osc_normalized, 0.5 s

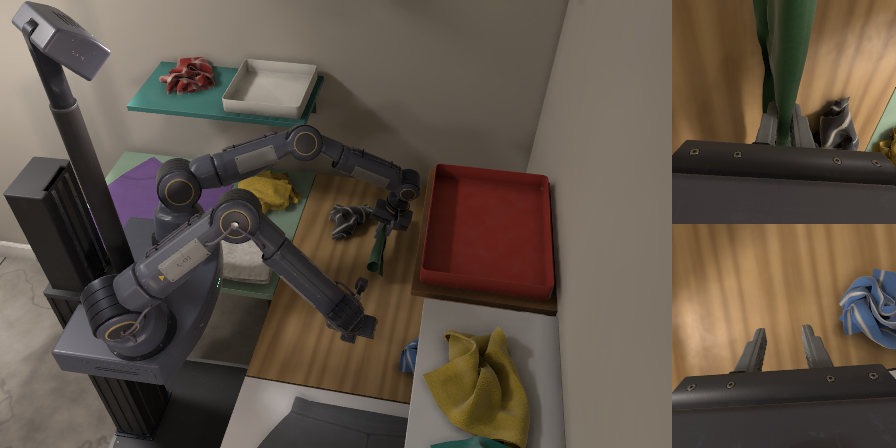R 555 -8 880, 7 46 -88, 99 -14 0, 41. L 569 389 818, -32 2 -95, -95 5 32, 13. Base. Camera 681 -927 2154, -13 70 -70, 99 16 -2

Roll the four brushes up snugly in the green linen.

[0.000, 0.000, 0.000, 0.000, 0.000, 0.000, 0.25, -0.004, 0.002, -0.076, -0.005, 0.035, 0.001, 0.87, 0.000, 0.000, 0.000]
